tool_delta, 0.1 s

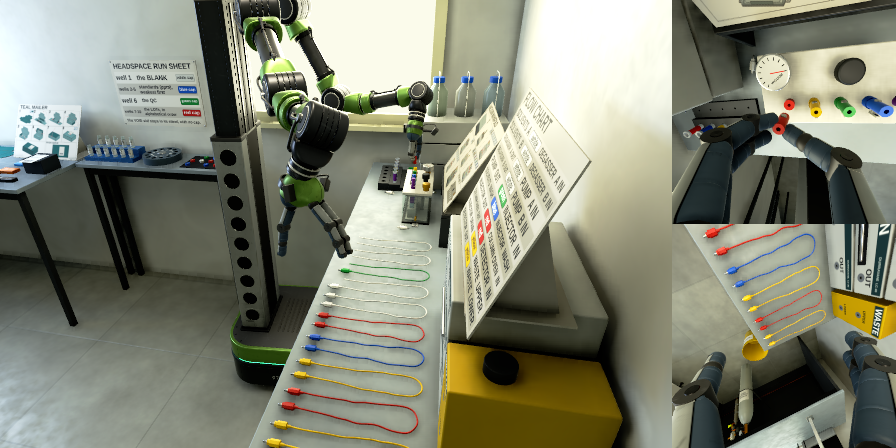R -62 434 719, 13 95 -29, 86 -26 -45, 126, tips 0 -75 146, 12 74 147, -12 74 147. L 279 563 1589, 3 98 17, -39 17 -91, 7, tips 0 7 142, 12 -15 145, -12 -20 147. Base. Camera 757, -2 47 88, 100 3 0

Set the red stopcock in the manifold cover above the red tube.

R500500500 L503502502501498496493t500494497i500510496m500500500 B500500500
